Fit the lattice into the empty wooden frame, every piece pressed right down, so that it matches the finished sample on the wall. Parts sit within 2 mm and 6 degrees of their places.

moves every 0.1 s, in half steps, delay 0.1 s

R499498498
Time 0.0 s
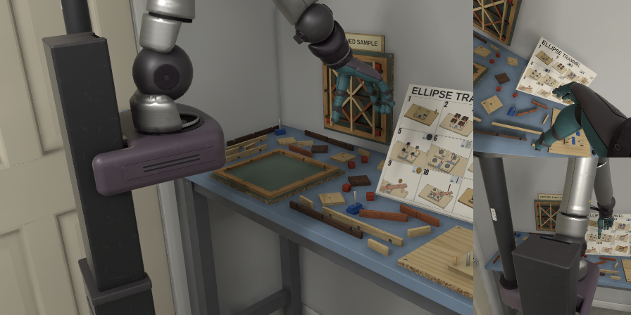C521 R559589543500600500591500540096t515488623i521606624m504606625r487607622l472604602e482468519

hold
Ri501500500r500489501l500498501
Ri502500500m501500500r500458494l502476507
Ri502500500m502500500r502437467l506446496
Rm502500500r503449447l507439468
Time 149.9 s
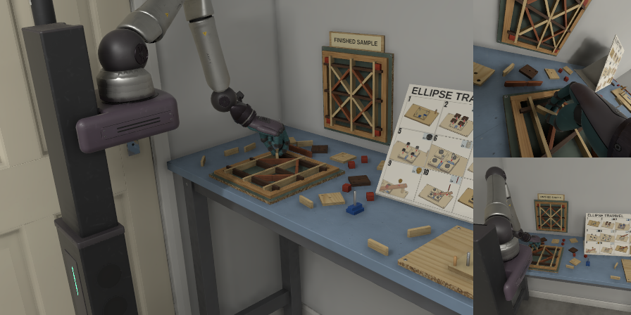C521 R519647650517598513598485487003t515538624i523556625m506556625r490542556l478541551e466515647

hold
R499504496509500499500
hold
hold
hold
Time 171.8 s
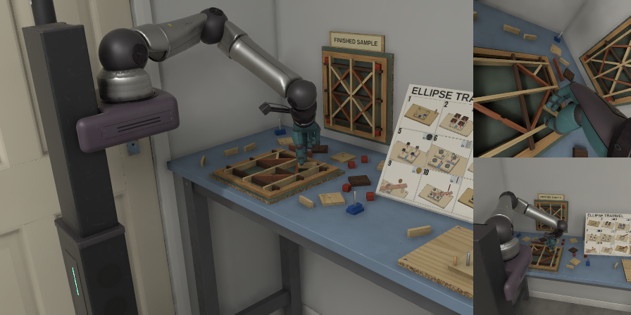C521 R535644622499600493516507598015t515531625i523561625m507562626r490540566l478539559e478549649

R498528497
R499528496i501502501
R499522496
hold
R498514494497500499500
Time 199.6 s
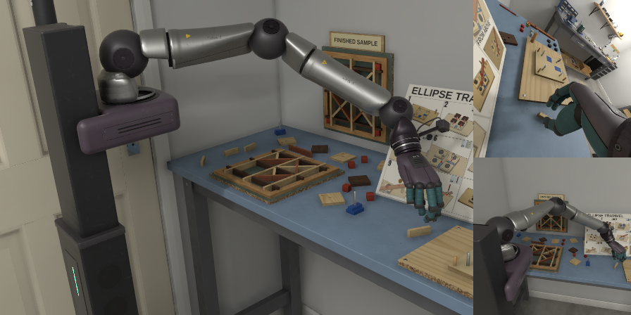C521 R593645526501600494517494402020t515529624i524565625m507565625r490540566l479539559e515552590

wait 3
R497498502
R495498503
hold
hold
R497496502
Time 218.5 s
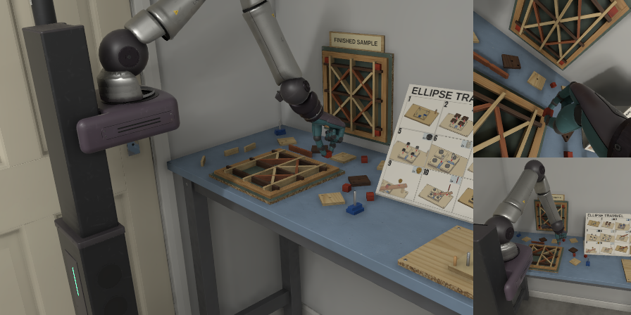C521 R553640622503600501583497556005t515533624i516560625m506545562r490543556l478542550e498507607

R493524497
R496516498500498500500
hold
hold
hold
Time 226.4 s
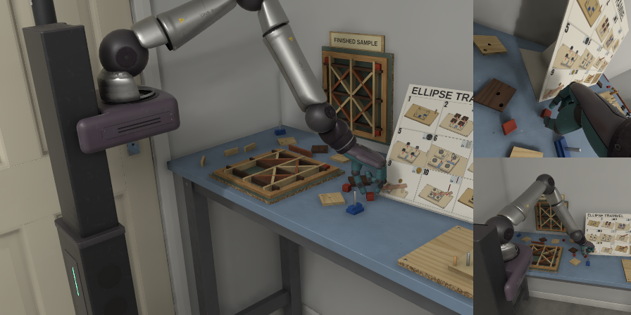C521 R573651575503600500599497489008t515531624i515564625m507544574r490540566l479539559e508524601

Rt500504500i500496500
Rt500501500i500499500
Rt501506498i501494498m500500499r500500499
Rt501512496i502489496m500500497r500500497l500500498
Rt502515495i503486495l501500497
Rm500500497r500500497
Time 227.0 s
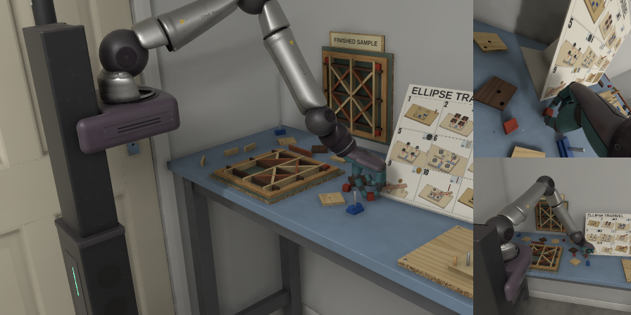C521 R573652575503600500599497489004t515534624i516562625m507544572r490540564l479539558e508526602

R497496499t501515495i502486495m500500497r500500497l501501497
R497482499m500500497r500500497
R496464501m500500497r500500497l500500498
R487442502500496500500t502515495m500500497r500500497l500500498
R471430507500492500500
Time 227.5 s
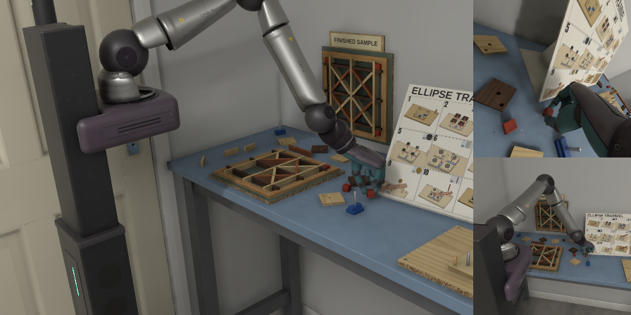C521 R573649575503600500599497489004t515534624i516561625m507544568r490540560l479539554e508524602

R441432515500482500500m500500497r500501497l500501498
R411446525500472500500
R388466530501464502500e467450515
R379480534501460502500m500501498r499501499l500501499
R374492535501458502500
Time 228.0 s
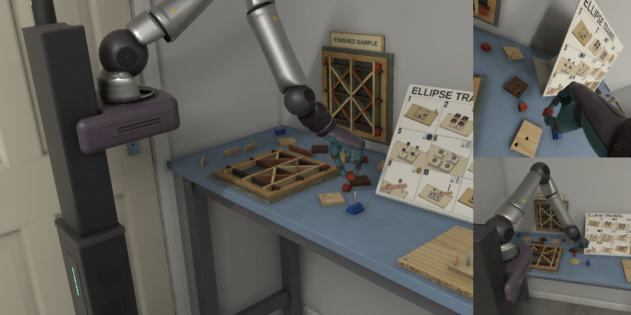C521 R558638579503600500600497505004t515534624i516562625m507544564r491541557l479540552e501510602

R374496535500458500500
R374498535500458500500r500502499l500501499
R374500535502458499500
R373502533501458502500
R376504534501458502500
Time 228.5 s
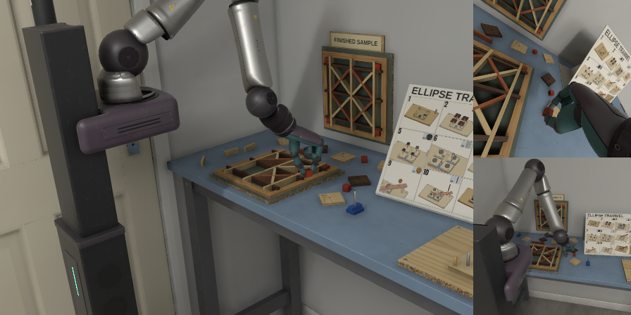C521 R532637587503600501594496535004t515534624i516562625m507545563r490543556l478542551e497506606

R388508530501462502500e502518521
R404514525501468502500
R430522517501476502500
R453528512
R476528506502492499500
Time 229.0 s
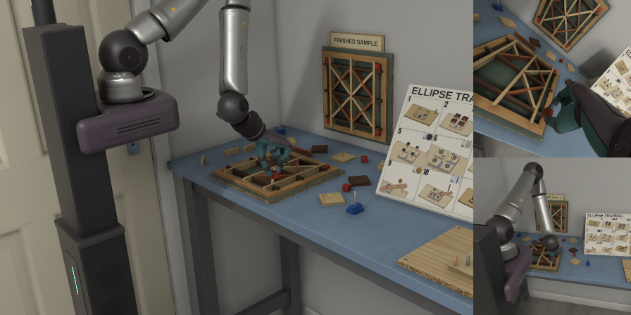C521 R512640593502600501583497556004t515534624i516562625m507545563r490543556l478542550e498510610

R489524502
R497514499
hold
R499502498
hold
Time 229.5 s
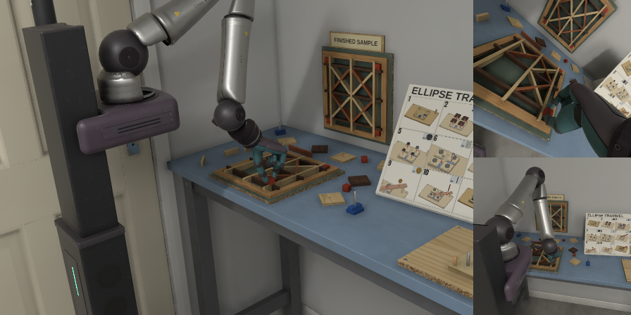C521 R510644593503600502581496558004t515534624i516562625m507545563r490543556l478542550e500516611

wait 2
R499502491509498499500
R497506485518498498500
R500508478527498497500
R500510478528496496500
R499514484
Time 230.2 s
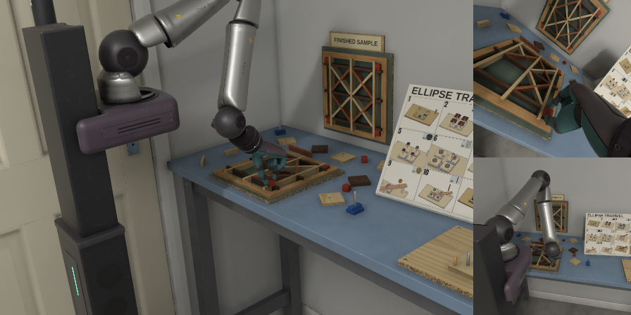C521 R510645591504599512581490558004t515534624i516562625m507545563r490543556l478542550e504519605

R499516491511498498500
R497514499
R498508504
R499502506
R500498507
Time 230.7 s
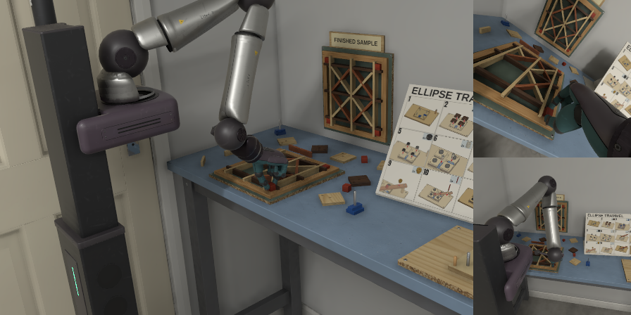C521 R510648591505598518580485558004t515534624i516562625m507545563r490543556l478542550e509525599

R501500504
hold
hold
R498502501
hold
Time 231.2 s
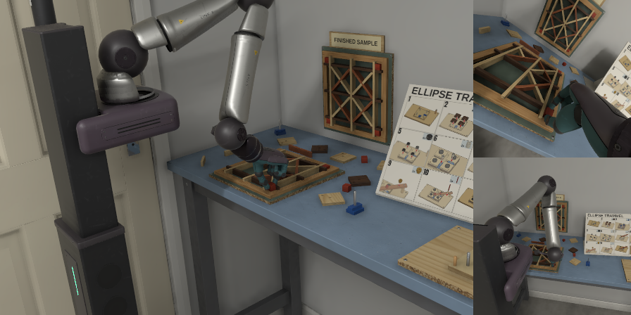C521 R511648591505598518580485558004t515534624i516561625m507545563r490543556l478542550e509525599

hold
R500500500
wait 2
Rt501508498i501493498
Rt500501500i500500501
Rt500498500i500502500
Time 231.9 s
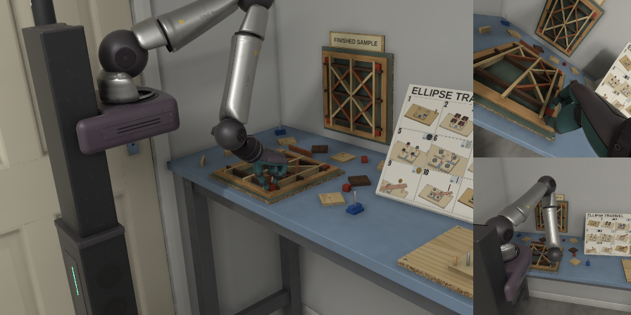C521 R510648591505598518580485558005t515533624i516561625m507545563r490543556l478542550e509526599

Rt500498500i500502500
hold
hold
Rt500498500m500500502r500499502l500499501
Rm500499507r500498506l501498505
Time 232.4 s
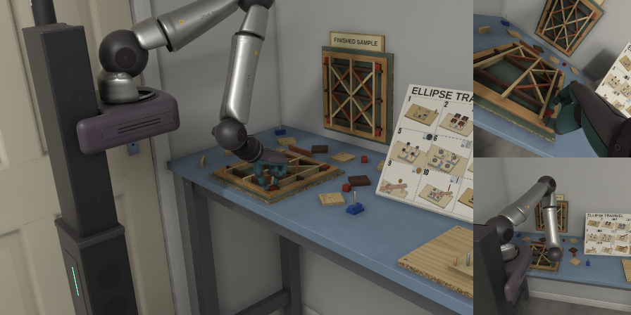C521 R511648592505598518580485558009t515531624i516564625m507545563r490543556l478542550e509526599

Rt500498500i500501500m500499505r500498504l500498504
Rm500497505r500497504l501498506
Rm499498504r500498504
Rl501500504
R497496499l500500502
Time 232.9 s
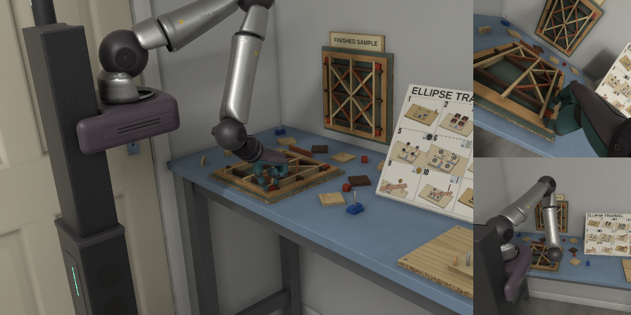C521 R511648592505598518580485558010t515529624i516565625m506542571r490539563l479539558e509526599

R497494499m500501502r500500502
R499488498l500500501
R499482498r500501501
R500482500m500501501r500501501
Rm500501501
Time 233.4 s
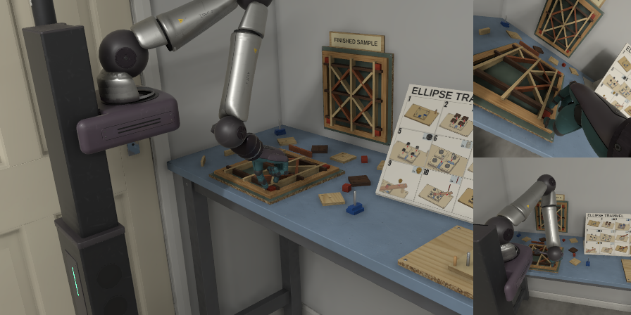C521 R511646591505598518580485558010t515529624i516565625m506543573r490540565l479539560e508524599

R497494499m500501501
hold
hold
hold
R501482497
R507466496
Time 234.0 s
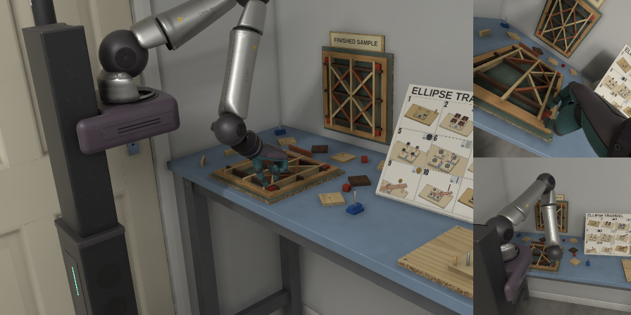C521 R511645592505598518580485558011t515529624i516565625m506544574r490540566l479539560e508522600

R533458495497496499500
R562462495496492501500t500496500i499504500e472450516
R594472498491490501500
R616482498489488502500
R629490499487486502500i500501500
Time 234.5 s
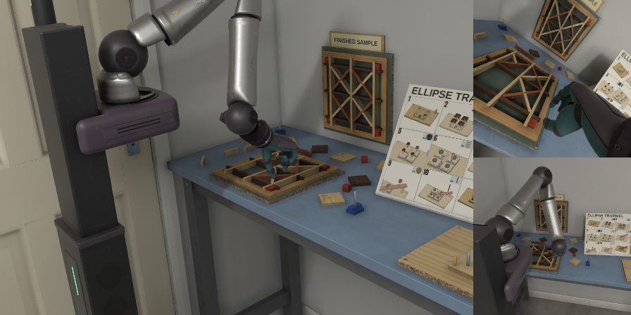C521 R519639591504599516578487561015t515526624i515568625m506544574r490540566l479539560e503514601

R632494497486486500500
R633498499486486500500
R630502501487486499500t500503500i500497500
R618510501487488499500t500505499i500496499l500500499
R600518499490490499500t500503500i500497500l501500500e520546506
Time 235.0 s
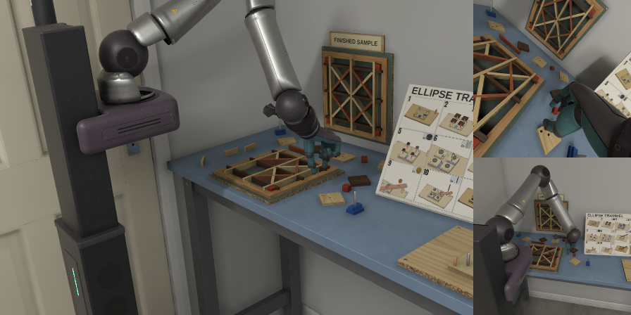C521 R546638590502600507571494570016t515525624i515568625m506544574r490540566l479539560e503514603

R571526499493492500500t500505499i500496499
R542534499t500500501i500500501
R519532500t500504499i500496499m500500499r500500499l500500499
R504526499t500498500i500502500m499500500r499500500l499500500
Rt500498500i500501500m500500501
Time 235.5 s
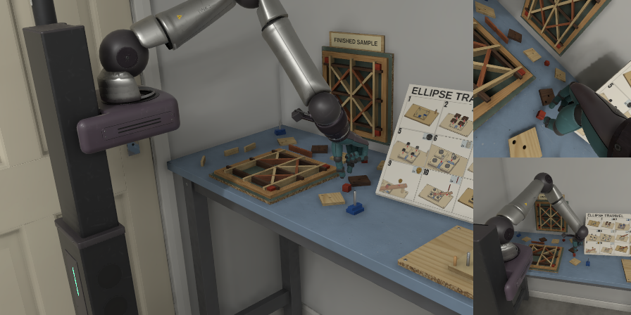C521 R561644590501600502567498574009t515530624i515564625m506544574r490540566l479539559e507523603

R497506499499500498500m500500501l500500501
hold
Rr501500500l501500500
hold
hold
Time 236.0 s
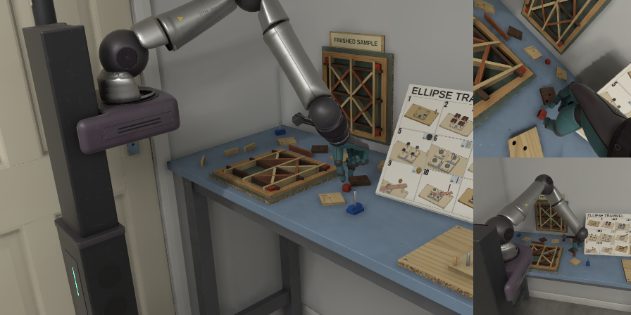C521 R561645590501600502567498574011t515528624i515565625m506544575r490540566l479539560e507524603

R497506502502502499500
R496514505502504499500
R496526505
R498530504t500505500i500496500
R498530501
R498524501i500496500
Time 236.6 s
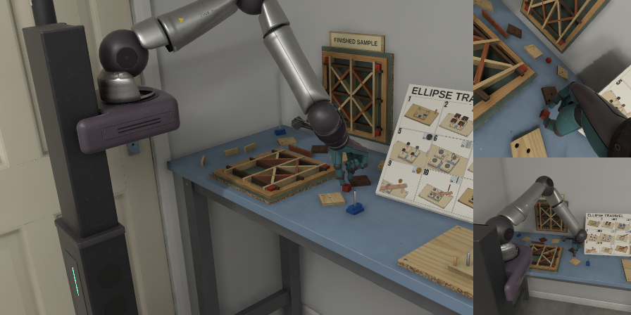C521 R561649591502600503568497573010t515529624i515565625m506544575r490540566l479539560e508527603

R500514500t500504500i500496500
Rt500499500i500499500
Rt501506498i501494498m500500499r500500499l500500499
R497500499t501509497i501491497m500500497r500500497l500500497
Rt501512497i501490497
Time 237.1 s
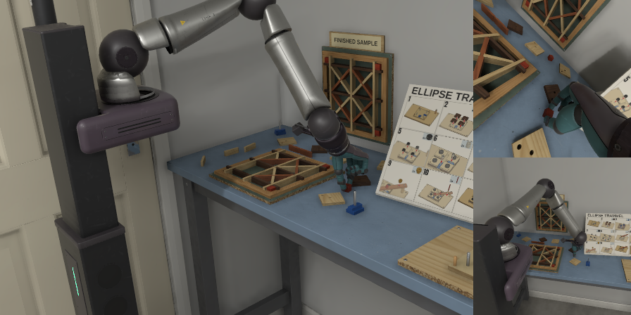C521 R561652591502600503569497573006t515532624i516562625m506544574r490540566l479539559e509529603

Rt501512497i502489497m500500497r500500497l501500497
Rt501513496i502488496m500500497r500500497l501501498
R497496499t501514496i502487496m500500497l501501498
R497482499t501515495i502486495m500500497r500500497l500500498
R496462501
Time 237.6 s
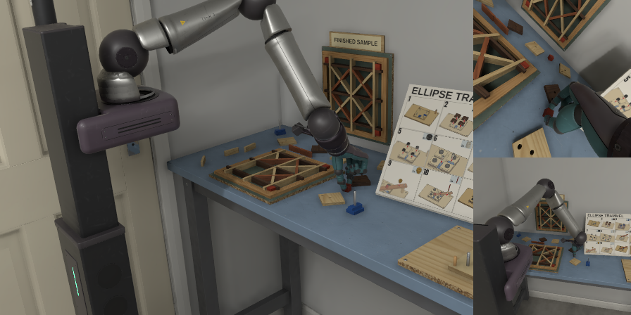C521 R561652591502600503569497573004t515533624i516561625m506544570r491540561l479540555e509529603

R490440511499502498500i503485495m500500497r499500497l500500498
R483426528
R465432559500504500500t502515495i502485495m500500497r500501498l500501498
R450448588500506500500e446436560
R438468610501508502500m500500497l500501499e441448570
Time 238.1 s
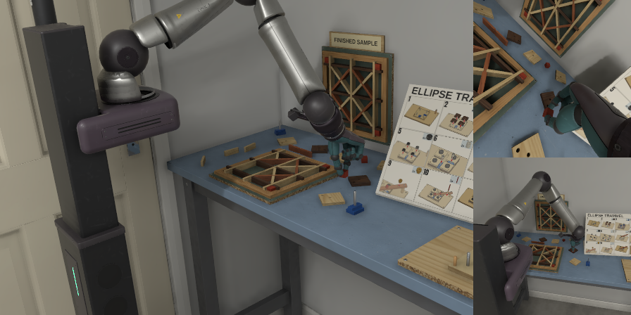C521 R559641595503600502569497572004t515533624i516561625m507544566r490540558l479540552e504519606

R435482619500510500500m500501498r499501499l500501499e439460574
R433492620500510500500e439468574
R430498620500510500500e436474573
R430500620500508500500r500502499e433480573
R433498620500508500500e429484573
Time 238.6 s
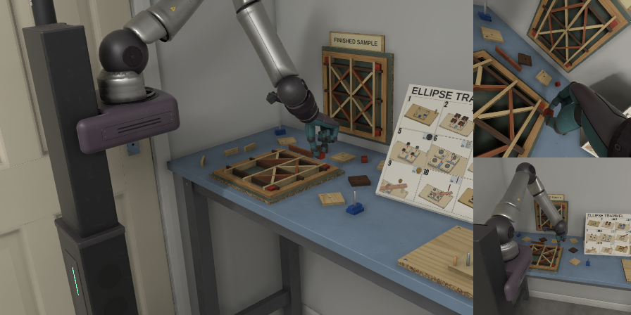C521 R546637619503600502574497567004t515534624i515561625m507545563r490541556l478541551e492510621

R433498620500508500500e425488571
R433498620500510500500e420492572
R433502620500510500500e416498569
R435502619500508500500e412502567
R439508607500508500500
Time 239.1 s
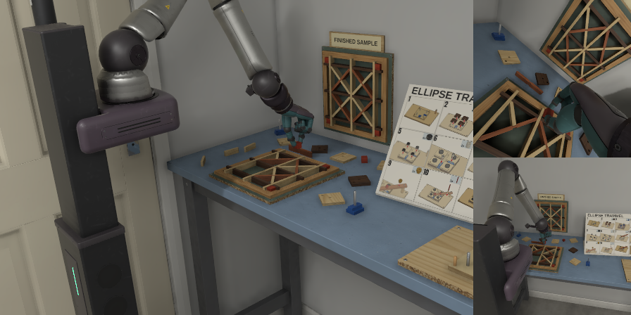C521 R533637645503600502578497562005t515534624i515561625m507545563r490543556l478541551e476508636

R448512592500506500500
R462522566500506500500
R476528544
R488528522
R496522508
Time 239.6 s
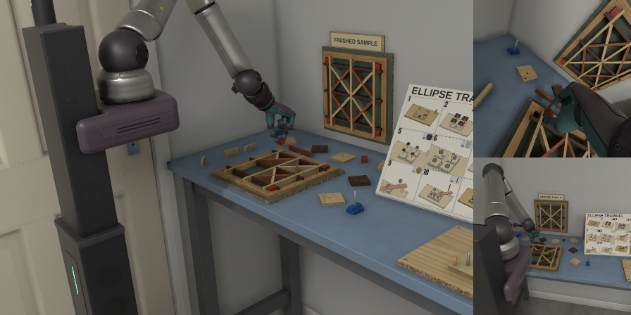C521 R523641663503600501581497558005t515534624i515561625m507545563r490543556l478541551e462511647

R497514499
hold
hold
hold
hold
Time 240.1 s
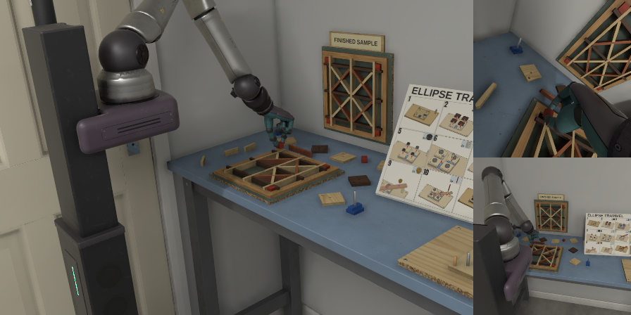C521 R522644664503600501581497558005t515534624i515561625m507545563r490543556l478541551e462514649

hold
R501498497
R502498496
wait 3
R497500502491500501500
R496502508482500502500
R493504512474498505500
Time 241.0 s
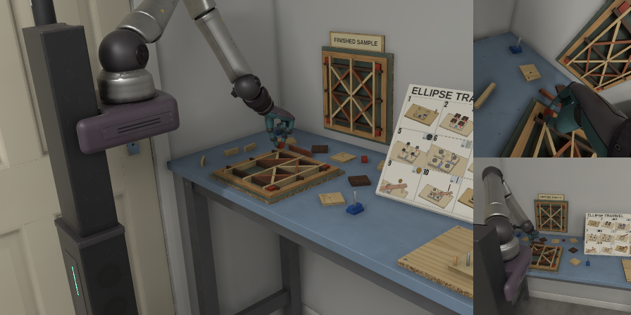C521 R523644664502600501581498558005t515534624i515561625m507545563r490543556l478541551e462514649

R495506511474498505500
R497510507481498503500
R497514502
R496514498
R497508495
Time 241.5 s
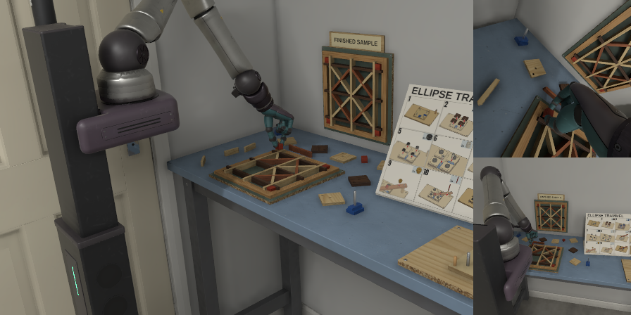C521 R522646666500599486581509559004t515534624i515561625m507545563r490543556l478541551e460514650

R499502491
R500498488
hold
R500498493
R499500496
